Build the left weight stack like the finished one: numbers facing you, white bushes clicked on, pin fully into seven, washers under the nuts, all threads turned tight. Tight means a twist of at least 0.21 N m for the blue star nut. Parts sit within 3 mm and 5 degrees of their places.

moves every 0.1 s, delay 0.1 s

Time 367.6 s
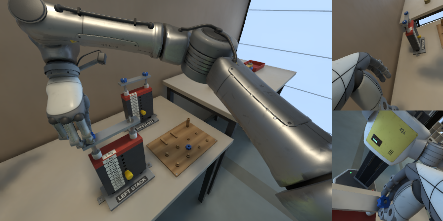C536 R451567313500600500521500402021t515528634i526565635m507565635r489543570e526523334 L377550325501600499476500403062t512488634i526410635m507410635r489457571e353519217 E489536

R502499499500550501500t501519495r500500497
R502499499500550501500t501519495r500500497e547477500
R503499499500550501500t501519495r500500497
R503499499500551501500t501520495r500500497e539459485
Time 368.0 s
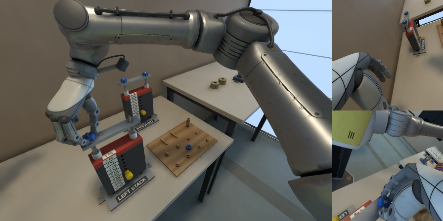C536 R451567313500600501452501412020t515528634i526564635m506563634r489543566e544515335 L377550325501600499476500403062t512488634i526410635m507410635r489457571e353519217 E489536

R503499498500550501500t501519495i498489496r500501497
R503499498500549501500t501519495r500501497e517434460
R502500497500548501500t501519495
R502500497501544501500t501519495r500501498
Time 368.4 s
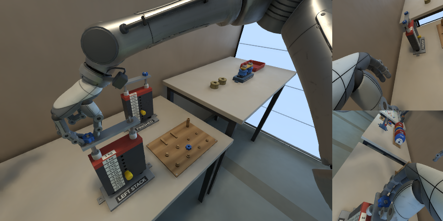C536 R450568313501600501406501465020t515529634i525565636m506564635r489544562e556494325 L376551325501600499476499403062t512488634i526410635m507410635r489457571e353519217 E489536

R502500496501539500500t501519495e460427410
R503499496500533500500t501519494r500502499e447441403
R504499496500520500500t501519494e459466430
R503499496501508500500t502519495i499490497e479487467
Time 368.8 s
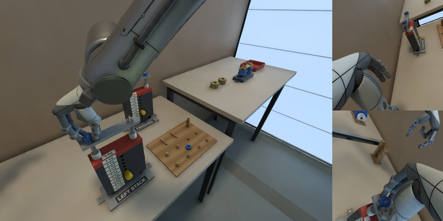C536 R451567314501600500401501516020t515529634i525565635m506564635r489546561e544465292 L376551325501600499476499403062t512488634i526410635m507410635r489457571e353519217 E489536

R503499496t501519495e493497492
R503499496501500500500t501519495e496499498
Rt501518495i498488496m500490496
Rt501517495
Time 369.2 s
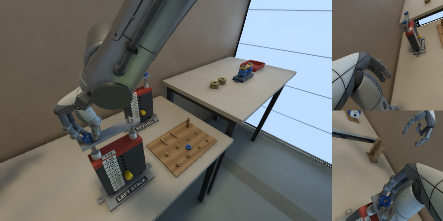C536 R451567314500600501402500519019t515530634i526565636m506565635r489547560e539461283 L377550325501600499476499403062t512488634i526410635m507410635r489457571e353519217 E489536

Rt501517495
Rt501512497i498492497m500493497
R502499496500499500500t500504499i499498499m500498499
R502499495500496500500t500499500i500501500m500501500
R502500495500491500500
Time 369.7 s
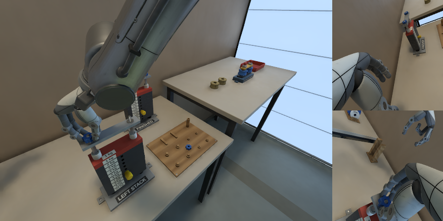C536 R451567314500600501402500518021t515529634i526566636m506566635r489547560e540462285 L376550325501600499476499403062t512488634i526410635m507410635r489457571e353519217 E489536

R501500497500484500500t500499500i500501500
R501501499500475500500m500499499e545558589
R503500502500468500500t500497500i500504500m500501499e541576592
R503499502500462500500t499494500i500508500m500509500r500499503
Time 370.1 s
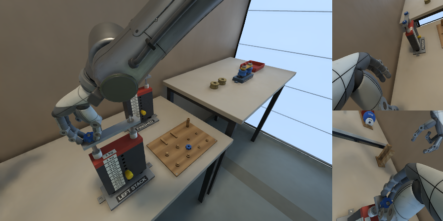C536 R451568313500600502400501491025t515527634i526567636m506568635r489547560e555481315 L376550326501600499476500403062t512488634i526410635m507410635r489457571e353519218 E489536

R502498499499456500500i500508500m501510500r500497507e506583563
R501498497499451500500t500499500m501506500r500497507
R501499497499448500500t500502500i499502500m501501500r500499506e471563532
R501499498499448500500t501503500m500499500r500500504
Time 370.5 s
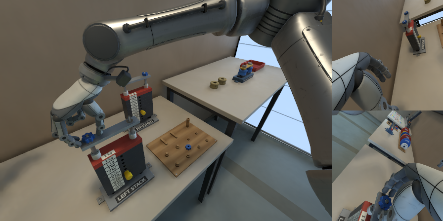C536 R451567313500600502419501441038t514522634i526575636m506577635r489544567e556505332 L376550325500600499476499403062t512488634i526410635m507410635r489457571e353519217 E489536

R501499498499448499500t500503500m500499500e453538510
R502500498499448499500
R501500498500449499500r500500501e447520495
R501500498500449499500e448511489
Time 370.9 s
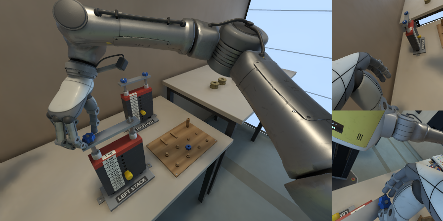C536 R451568313499600501480500402034t514525634i525576636m507576635r489544571e540522337 L376551325500600499476499403062t512488634i526410635m507410635r489457571e353519217 E489536

R501499498500448499500e450502484
R501499498500455499500
R501499498501475499500
R501499499501491499500
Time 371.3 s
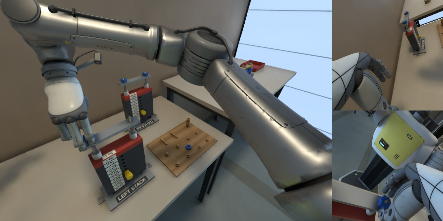C536 R452567313499600499551500414034t514526634i525576636m507576635r489544571e521525332 L377550325501600499476500403062t512488634i526410635m507410635r489457571e353519217 E489536

hold
hold
R501499498500501500500t500502500i500496500m500497500
Rt501504500i500494500m500495500
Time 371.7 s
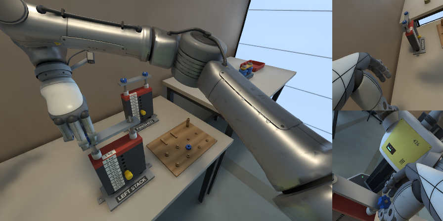C536 R451567313499600499554500416034t514526634i525576636m507576635r489544571e520524332 L377550325500600499476499403062t512488634i526410635m507410635r489457571e353519217 E489536

R501500498500501500500i500494499m500495500
R502500499500502500500t500499500i500494500m500495500
Ri500495500m500495500
Ri500495500m500495500
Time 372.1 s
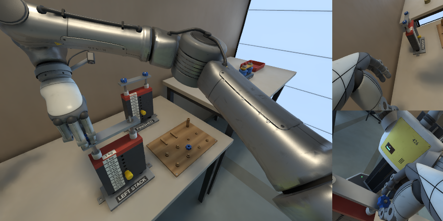C536 R451567313499600499552500415026t515527634i525569635m507570635r489544571e520525332 L377550325501600499476500403062t512488634i526410635m507410635r489457571e353519217 E489536

R501499499500502500500i500498500m500495500
R501499499500504500500m500495500
R501499499501507500500t500502500i500498500m500499500
R501499499501513500500t501509498i499494498m500497498r500500499
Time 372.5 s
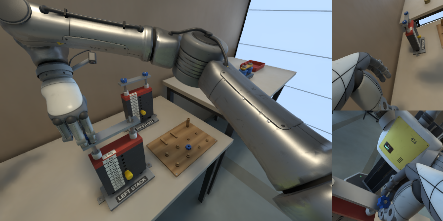C536 R451567313499600499549500413024t515526634i526566636m507565636r489544571e521525332 L377550325501600499476500403062t512488634i526410635m507410635r489457571e353519217 E489536

R501499500500528501500t501517496i499491497m500493496r500500497e522494507
R501500499500543501500t501518495i498490496m500492496
R502499499500550501500t501518495i498489496m499492496r500500497e544487509
R502499499500551501500t501519495r500500497
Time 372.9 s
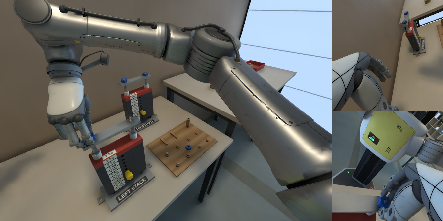C536 R451568313499600501514501401020t515528634i526565636m507564635r489544569e530522335 L377551325501600499476500403062t512488634i526410635m507410635r489457571e353519217 E489536

R502499499499551501500t501519495r500500497e547477500
R502498499499551501500t501519495r500500497
R503499499500551501500t501519495m500493497r500501497e540459485
R503499498500552501500t501519495r500501497
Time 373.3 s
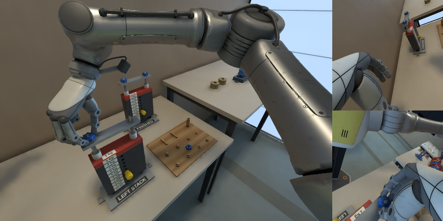C536 R451568313500600501437501422020t515528634i526564635m506564634r489544565e553507333 L376550325501600499476499403062t512488634i526410635m507410635r489457571e353519217 E489536

R503499497500550501500t501519495r500501497e517434460
R502499497500547501500t501519495
R502499496500543501500t501519495r500501498
R502500495500539500500t501519495
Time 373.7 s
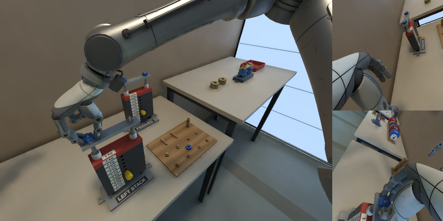C536 R450568314501600500402501481020t515529634i526565635m506564635r489545561e554478311 L376550325501600499476499403062t512488634i526410635m507410635r489457571e353519217 E489536

R503500495501535500500t501519495r499501499
R503499496502522500500t502519495
R503498496502509500500t502519495
Rt501518495m500491496
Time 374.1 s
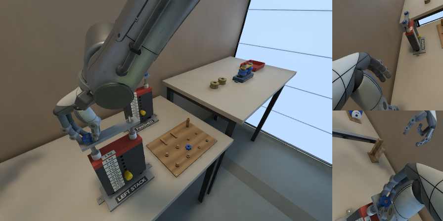C536 R451568314501600501402501521020t515529634i526565635m506565635r489546560e538461282 L376551325501600499476500403062t512488634i526410635m507410635r489457571e354519217 E489536

Rt501518495
Rt501513496i498491497m500493497
R502499495500499500500t500504499i499497499m500497499
R502499496500497500500t500499500i500499500m499500500
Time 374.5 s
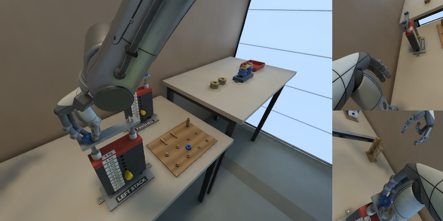C536 R451568314501600501402500521020t515529634i526565636m506565635r488546560e538461281 L376550325501600499476499403062t512488634i526410635m507410635r489457571e353519217 E489536

R502499495500492500500i500501500m500501500
R501500496500485500500t500499500e530524553
R501500498500476500500t500499500i500501500m501500499e544547582
R502500500500469500500t499497500i500503500m500501499
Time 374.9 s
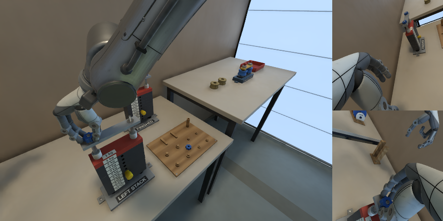C536 R451567313500600501400500506024t515527634i526566636m506568636r488546560e549470301 L376550326501600500476500403062t512488634i526410635m507410635r489457571e353519218 E489536

R503499502500465500500t499494500i500508500m500507499r500499503e534580586
R502499501499459500500t499494500i500508500m500508500r500499506
R501499498499452500500t500498500m501505500e494581555
R501499497499448500500t500502500r501499506
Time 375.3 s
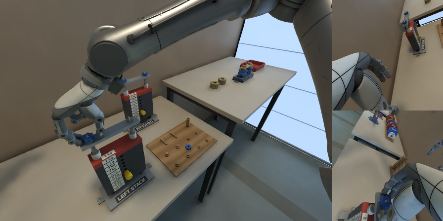C536 R451568313500600502411501454037t514522634i526574636m506575635r488545564e556502330 L376550325500600499476499403062t512488634i526410635m507410635r489457571e353519217 E489536

R501499498499447500500t501504500r501499505e463555524
R501499498499447500500r500499504
R501499498499447499500e448531504
R501500498500447499500r500499501
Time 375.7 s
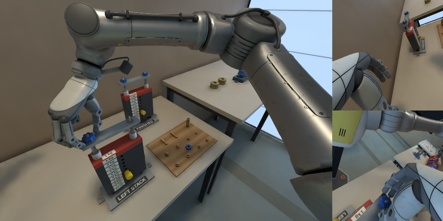C536 R451567313498600501467500406034t514525634i526575636m507576635r489544570e541520337 L376550325500600499476499403062t512488634i526410635m507410635r489457571e353519217 E489536

R501499498500447499500e446512490
R501500498500447499500e448505485
R501499498501451499500
R500499497501468499500
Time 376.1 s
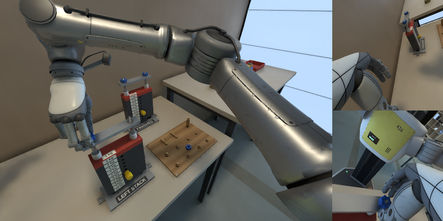C536 R452568314498600499532500405034t514525634i526575636m507576635r489543571e526524334 L376551325500600499476499403062t512488634i526410635m507410635r489457571e353519217 E489536

hold
hold
hold
hold
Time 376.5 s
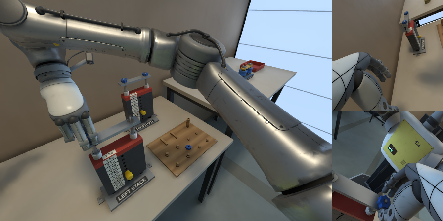C536 R451568313499600499557500418034t514525634i526575636m507576635r489543571e519525332 L377551325500600499476499403062t512488634i526410635m507410635r489457571e353519217 E489536

R501499499
hold
R502499500
hold
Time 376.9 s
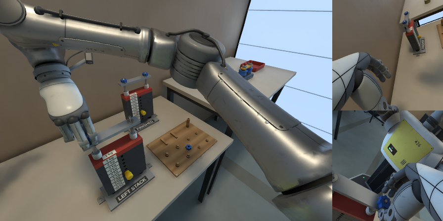C536 R451568313499600499557500418034t514525634i526575636m507576635r489543571e519525332 L377551325501600499476500403062t512488634i526410635m507410635r489457571e353519217 E489536

hold
hold
Rt500501500i499497499m500499500
R501499499500501500500t501504501i499494500m500496501
Rt501504500
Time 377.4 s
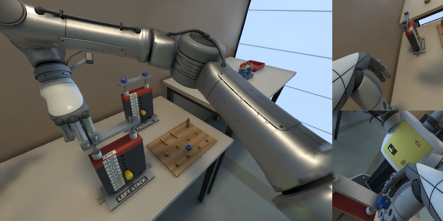C536 R451568314499600500556500417032t515526634i526574635m507575635r489543571e519525332 L377551325501600499476499403062t512488634i526410635m507410635r489457571e353519217 E489536

R502499499500501500500t501505500i500495500m500495500e499496498
R502500499500501500500t500501500i500494500m500494500e500496498
R502499499500502500500i500494500m500494500e499501500
R502499499500502500500i500499500m500495500e499501500
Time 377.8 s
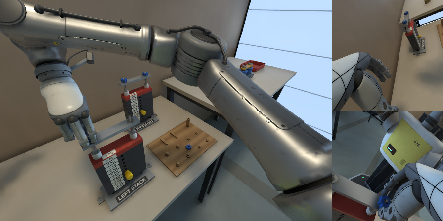C536 R452567314499600499555500416024t515528635i526567636m507568636r489543571e520523331 L377550325501600499476499403062t512488634i526410635m507410635r489457571e353519217 E489536

R501500499500503500500e500501500
R501499499501507500500t501510498i499494498m500496498
R501499499500514500500t502516496i499491498m499494497r500500497
R502499499500529501500t502517496i499491498m499493497
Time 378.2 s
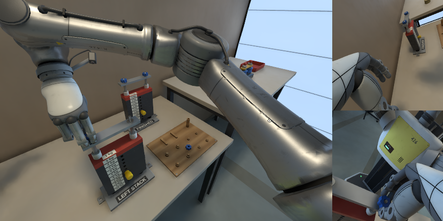C536 R452568313500600500548500412022t515528635i526566636m507566636r489543571e521523332 L377550325501600499476500403062t512488634i526410635m507410635r489457571e353519217 E489536

R502499499500544501500t501517496i499491497r500500497e537493511
R502499499500551500500t502518495i498490497m500493497r500500497
R502499499500553500500t502520494i498489496m500492496r500500497e548481505
R502499499500553501500t502522493m500491496r500500497
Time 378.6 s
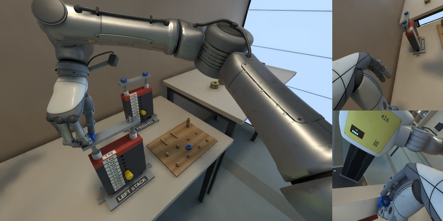C536 R451568313500600501479501402020t515529634i526565636m506565635r489543566e539518336 L377550325501600499476500403062t512488634i526410635m507410635r489457571e353519217 E489536

R502499499500553501500t502522493r500501497e547469494
R503499499500553501500t502522493i497489496r500501497
R502499498500553501500t502522493e532444472
R502499497500550501500t502521494i497488496r500501498
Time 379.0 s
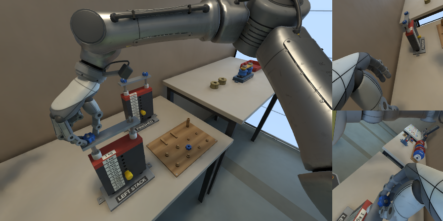C536 R451568314501600501423501436019t515530634i526565636m507565635r489544562e552507333 L376550325501600499476499403062t512488634i526410635m507410635r489457571e353519217 E489536

R502500497501547501500t502521494e497421439
R502500497501544501500t502522493r500502499
R502500496500540500500t502522494m500492497
R502500496500537500500t502522494r500501499
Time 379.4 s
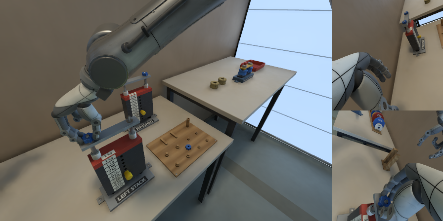C536 R450568314501600500400501503020t515529634i525565636m507565635r489546561e548469299 L376550325501600499476499403062t512488634i526410635m507410635r489457571e353519217 E489536

R503499497501525500500t502522493
Rt502522493m500491496
Rt502521494
R503499497501500500500t502521494
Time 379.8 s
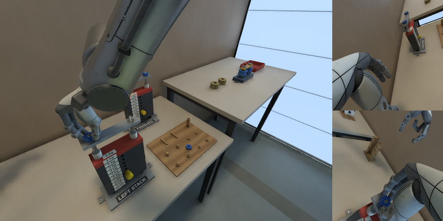C536 R451567314500600500403500525020t515530634i526566636m507566635r489546560e536460279 L377550325501600499476499403062t512488634i526410635m507410635r489457571e353519217 E489536

Rt502521494
Rt502520494m499489495
Rt501516496i498489497m499491497
R502499497500499500500t500506499i499496499m500497499
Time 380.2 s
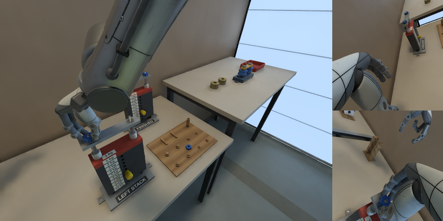C536 R451567314500600501403500525020t515530634i526566636m506566635r489546560e535460278 L376550325501600499476499403062t512488634i526410635m507410635r489457571e353519217 E489536

R502499497500497500500t500499500i500501500m501500500
R501500496500492500500m501501500
R501500496500486500500
R501500498500477499500t500500499i500501500m500500499e544539580
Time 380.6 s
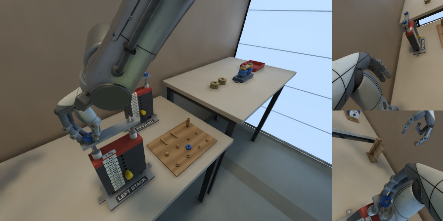C536 R451567314500600501402500517024t515528634i526567636m507569636r489546560e538461282 L377550325501600499476500403062t512488634i526410635m507410635r489457571e353519218 E489536

R502500500500469500500t500498500i500503500m500501499
R503499502500464501500t499495500i500508500m500507499r500499503e541580594
R503499502500458501500t499494500i500508500m500508500r500498506
R502499498499451500500t500497500i500505499m500505500r500497507e499586562
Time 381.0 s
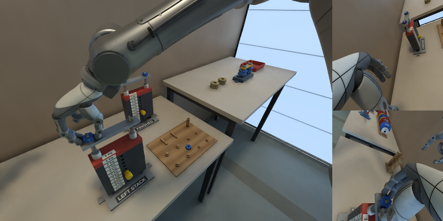C536 R451568314500600502406501465035t514523634i526574636m507575635r489545563e557491323 L376550325500600499476499403062t512488634i526410635m507410635r489457571e353519217 E489536

R501499497499446500500t500501500r500499506
R500499497499445500500t501503500r500500505e463560528
R501499498499445499500
R501499498499445499500r500500502e447533505
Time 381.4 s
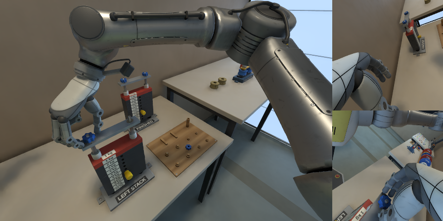C536 R451568314499600502448501415035t514525634i526576635m507576635r489544570e551513335 L376550325500600499476500403062t512488634i526410635m507410635r489457571e353519217 E489536

R501500498499445499500
R501500497500446499500e444515491
R501500498500446499500e447505485
R501499498501448499500
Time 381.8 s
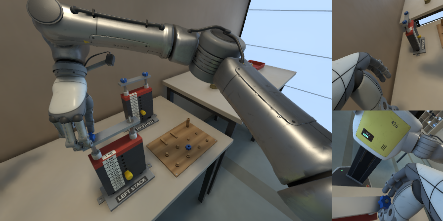C536 R452568314498600500522500403035t514525634i526576635m507576635r489544571e531524336 L376551325500600499476499403062t512488634i526410635m507410635r489457571e353519217 E489536

R501499497501465499500
R501499497501485499500
R502500498500496499500
hold
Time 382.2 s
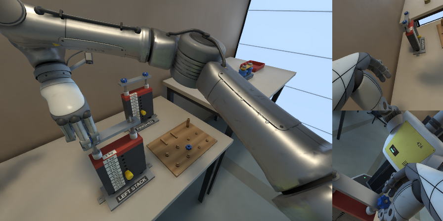C536 R452568314499600499559500420035t514525634i526576635m507576635r489544571e519525332 L377551325501600499476499403062t512488634i526410635m507410635r489457571e353519217 E489536

hold
R500499499501501500500t500501500m500499500
Rt501505500i500496500m500495500
R502499499500501500500
